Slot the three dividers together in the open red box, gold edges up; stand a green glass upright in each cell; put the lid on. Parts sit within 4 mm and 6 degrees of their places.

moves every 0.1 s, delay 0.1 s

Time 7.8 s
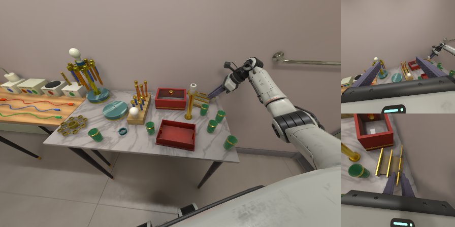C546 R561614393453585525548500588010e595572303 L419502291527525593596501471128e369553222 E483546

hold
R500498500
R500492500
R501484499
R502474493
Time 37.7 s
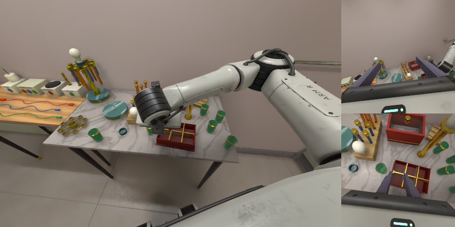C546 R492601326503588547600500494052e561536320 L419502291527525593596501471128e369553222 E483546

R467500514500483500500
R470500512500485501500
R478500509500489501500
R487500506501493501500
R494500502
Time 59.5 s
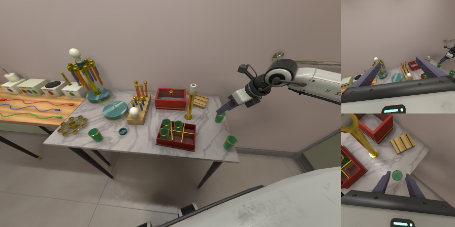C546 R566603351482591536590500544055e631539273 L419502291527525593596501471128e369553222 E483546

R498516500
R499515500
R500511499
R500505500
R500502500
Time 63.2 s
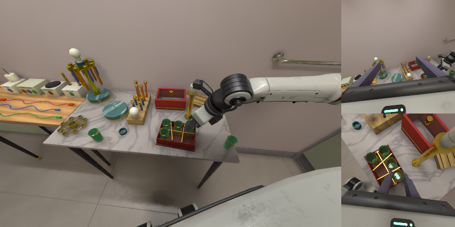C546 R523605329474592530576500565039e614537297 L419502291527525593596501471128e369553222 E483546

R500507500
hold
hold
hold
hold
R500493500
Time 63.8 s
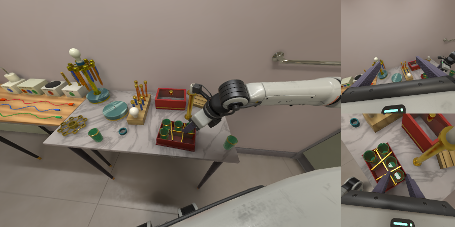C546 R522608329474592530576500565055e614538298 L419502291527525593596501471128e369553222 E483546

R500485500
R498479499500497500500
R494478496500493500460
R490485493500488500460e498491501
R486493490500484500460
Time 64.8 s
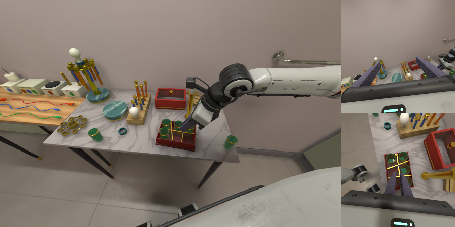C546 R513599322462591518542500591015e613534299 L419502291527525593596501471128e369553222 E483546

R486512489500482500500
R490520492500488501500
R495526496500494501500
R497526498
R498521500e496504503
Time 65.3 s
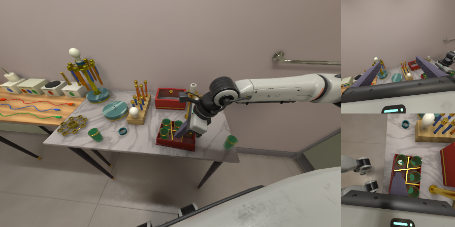C546 R507610317459591508520500598000e609539303 L419502291527525593596501471128e369553222 E483546

R495512501e493500505
R492504502e492501506
R492501502
R493500502
hold
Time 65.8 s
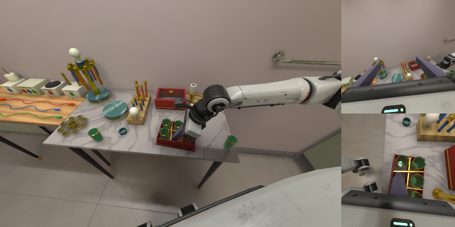C546 R504613318459591508520500598000e606540305 L419502291527525593596501471128e369553222 E483546

hold
hold
R502498500
R503496499
R503491499
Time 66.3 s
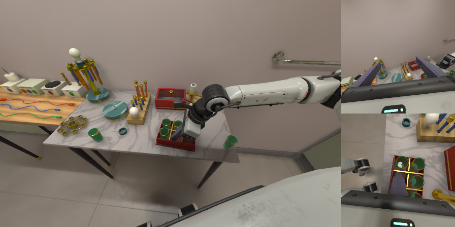C546 R504612318459591508520500598000e606540305 L419502291527525593596501471128e369553222 E483546

R501485500
R499477500
R497473500
R487479500
R475488501500501500540
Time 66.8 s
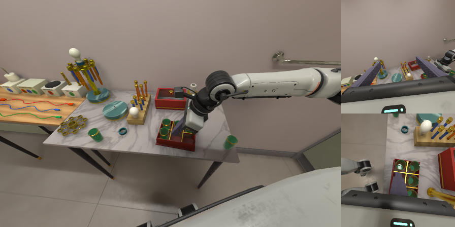C546 R502601318459591508520500598000e604535306 L419502291527525593596502471128e369553222 E483546

R462493502500502500540
R453495502500502501540e456493523
R449497502501502501540e451493521
R448499502501502501527e449496517
R446500502500502501500
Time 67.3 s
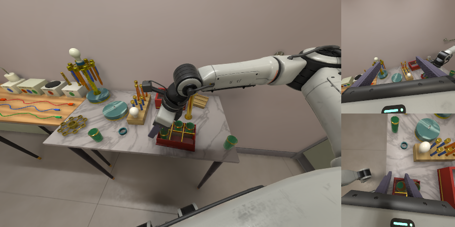C546 R477599319459590510524500597055e580532317 L419501291527525593596501471128e369552222 E483546

R446500503500502502500
R446500503501502502500
R446500502501503502500
R446500502
R446500503501502502500
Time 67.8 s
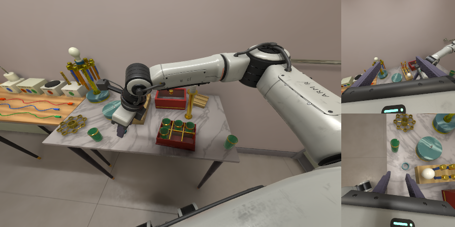C546 R450598320458590512528500596055e556532320 L419501291527525593596501471128e369552222 E483546

R447500503501502502500
R449501503501502502500
R451502503501502501500
R456503503501502501500
R468504503501502502500
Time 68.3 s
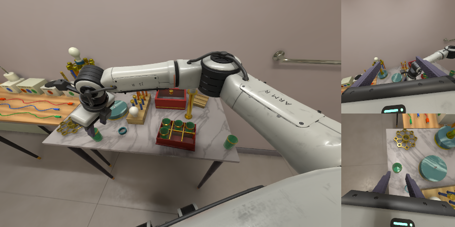C546 R422599321457589514531500595055e528535314 L419501291527525593596501472128e369552222 E483546

R481505503
R491504502
hold
hold
hold
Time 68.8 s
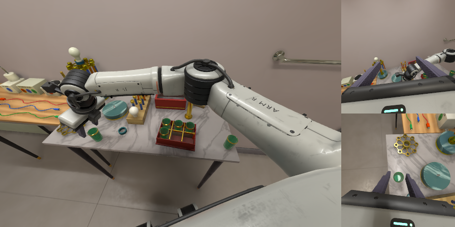C546 R414601322456588515532500595055e519537309 L419501291527525593596501471128e369552222 E483546

hold
R501503501
R503507502
R503512502
R502515502
R501513501
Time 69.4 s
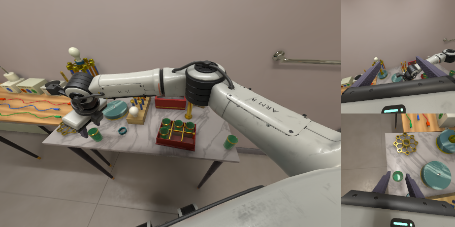C546 R415604323456588515532500595055e520540309 L419501291527525593596501471128e369552222 E483546

R500509500
R500505500
hold
hold
R500500500500501500478
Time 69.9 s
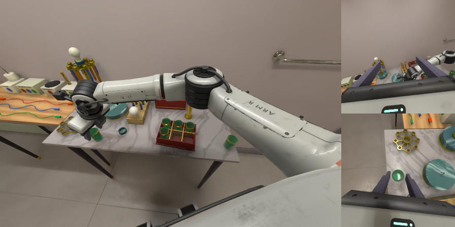C546 R415608323456588515532500595055e520541309 L419501291527525593596501471128e369552222 E483546

hold
hold
hold
hold
hold
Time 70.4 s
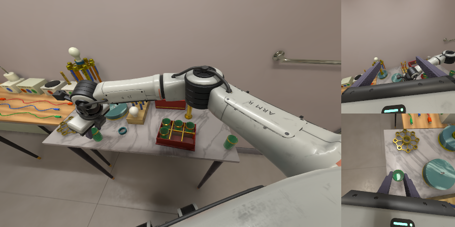C546 R415608323456588516533500594038e520541309 L419501291527525593596501471128e369552222 E483546

R500499500
R500492500
R501483500
R506471500500501500500
R512462499500502500500
R524463499499505500500
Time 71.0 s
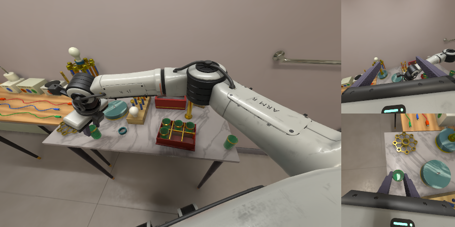C546 R416601323456588516534500594038e521537310 L419501291527525593596501471128e369552222 E483546

R536469499499508500500
R547479499500509500500
R553488498500510499500
R556493498499512499500
R556493498499512499500
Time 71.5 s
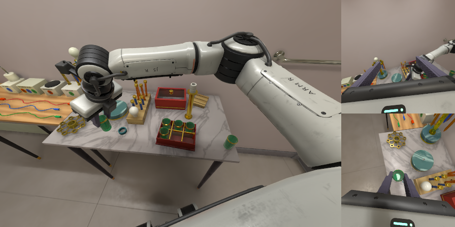C546 R437586322458588522547500588038e540526317 L419501291528525593596501471128e369552222 E483546

R556493498499512499500
R557494498500512499500
R557494498500512499500e544489497
R557494498499512499500
R557496498499512499500
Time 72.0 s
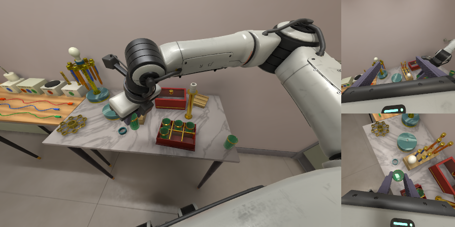C546 R471581321465588532567500574038e570520317 L419501291528525593596501471128e369552222 E483546

R557498498500512499500
R556501498500512499500
R553507498499511499500
R543520498499509499500
R530530499499506499500e523515492
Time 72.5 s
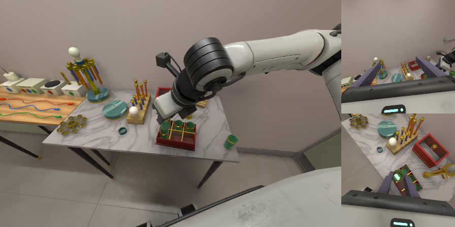C546 R500583320472588538581500559038e594524311 L419501291528525593596501471128e369552222 E483546

R516528499500503499500e511510496
R506520499
R501510500500501500500
R500503500
hold
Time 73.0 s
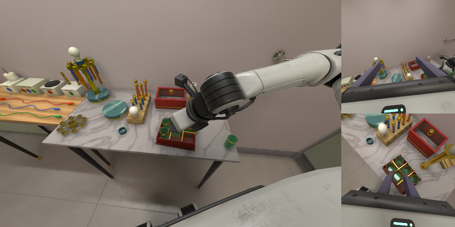C546 R506593319475588539584500555038e597527310 L419501291527525593596501471128e369552222 E483546

hold
R500507501
R501515501500499500500
R501523501
R501526500
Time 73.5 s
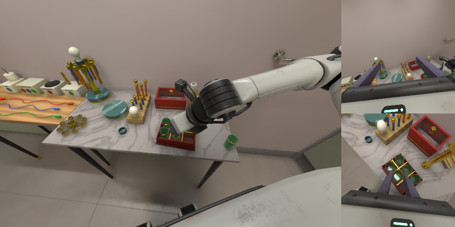C546 R507598319474588539583500555038e597529310 L419501291527525593596501471128e369552222 E483546

R500522500
R500514500500500500517
R500507500
hold
hold
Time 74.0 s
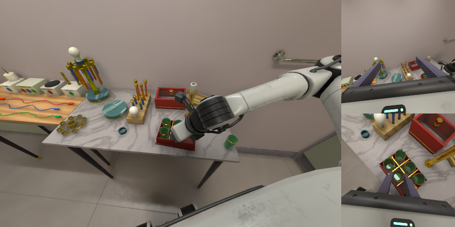C546 R507606320474588539583500555038e596535311 L419501291527525593596501471128e369552222 E483546

hold
hold
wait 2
R500493500
R501486500
R504479502e507485495
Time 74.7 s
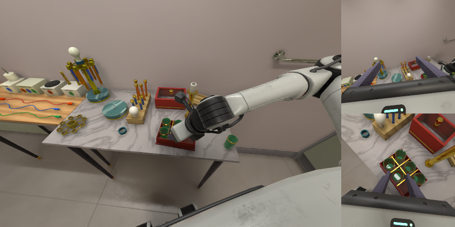C546 R507605319474588539583500555055e596535311 L419501291527525593596501471128e369552222 E483546

R509477506499499500500
R520482512498498499500
R532491518498497498500
R541498519498496498500
R545500516497496498500
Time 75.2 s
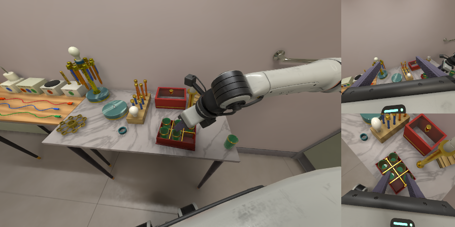C546 R515596324474590536582500558055e608530303 L419500291527525593596501471128e369551222 E483546

R548500510497496498500
R549500504497495497500
R549501495497495496500
R548501487497495496500
R545501479497495497500
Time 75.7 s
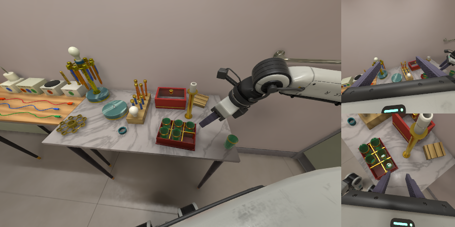C546 R544596327476593528576500565055e630537274 L419500291528525593596501471128e369551222 E483546

R542501474497495497500
R536503472497496497500
R530506474498497498500
R519509483498498498500
R509511491
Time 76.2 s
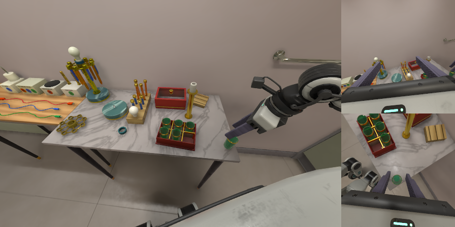C546 R563597315477595523571500571055e636542252 L419500291528525593596501471128e369551222 E483546

hold
hold
R500500500
hold
R500501500e500494499
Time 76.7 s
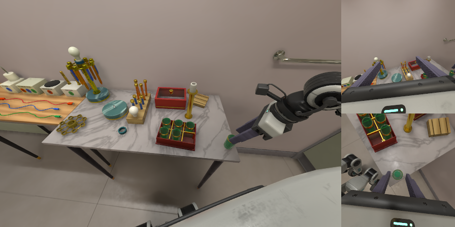C546 R565600312478595521570500571055e637542249 L419500291527525593596501471128e369551222 E483546

R500504500e501493498
R499508501
R499514500
R499515500
R500513500
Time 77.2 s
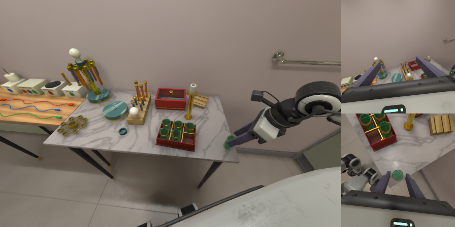C546 R565607312478595521570500571055e637542249 L419502291527525593596501471128e369553222 E483546

R500510500
hold
R500502500
R500500500501500500500
R500500500501500500478
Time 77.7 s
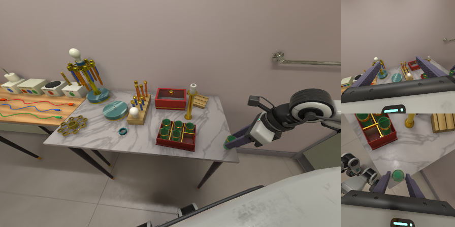C546 R565610312478595522570500571055e637541249 L419502291527525593596501471128e369553222 E483546

hold
hold
hold
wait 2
R500496500500500500493
R500490500500500500504
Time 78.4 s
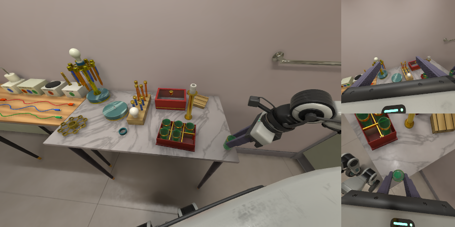C546 R565610312478595522570500571039e637541249 L419502291527525593596501471128e369553222 E483546

R496482501500501500500
R489472501
R479469502499502500500
R469474504499504500500
R460482505500505500500
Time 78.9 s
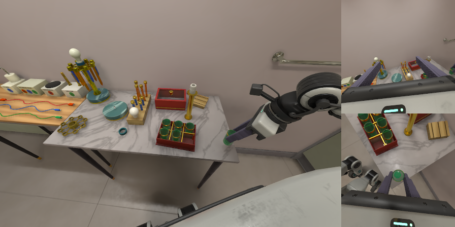C546 R560598313479595522572500570039e636541255 L419502291527525593596501471128e369553222 E483546

R454490505500506500500
R452496504500507501500
R452499503500507501500e465485557
R454501503501506501500
R457502503501505501500
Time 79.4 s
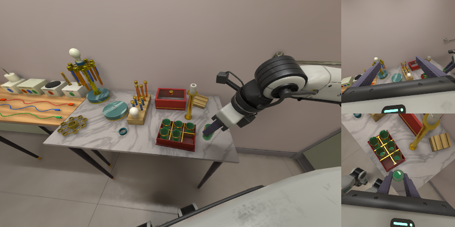C546 R536593315482595524579500561039e622534288 L419502291527525593596502471128e369553222 E483546

R465504502500504501500
R477505502500503501500
R489505501
R496502500
hold
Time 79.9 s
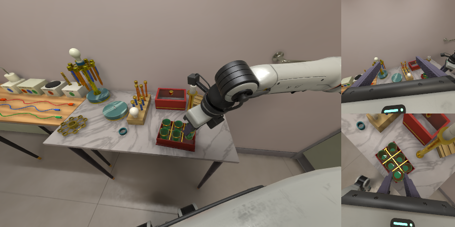C546 R520595317483595526583500555039e607531304 L419502291527525593596501471128e369553222 E483546

R500500500
hold
R501504500
R501510501
R501518501500500499500
R501525500
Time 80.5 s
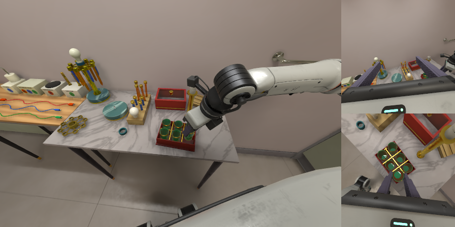C546 R520598317482595526583500555039e607532304 L419502291527525593596501471128e369553222 E483546

R500524500
R500517500e498504501
R500509500500500500516
R500504500
hold
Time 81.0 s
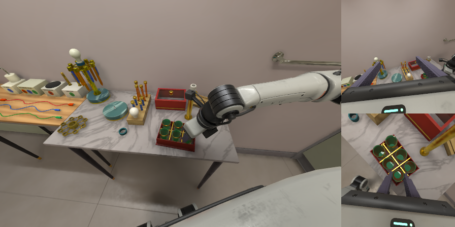C546 R520608317483595526583499555039e606536305 L419502291527525593596501471128e369554222 E483546

hold
hold
hold
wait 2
R500492500
R499483500
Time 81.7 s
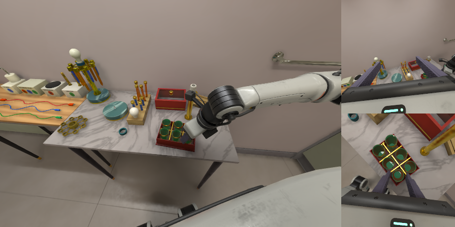C546 R520608317483595526583500555055e606536305 L419502291527525593596501471128e369554222 E483546

R496473503
R491465508500500501489
R483466517501501501500
R474474526502501501500
R466484533502500501500e471488516
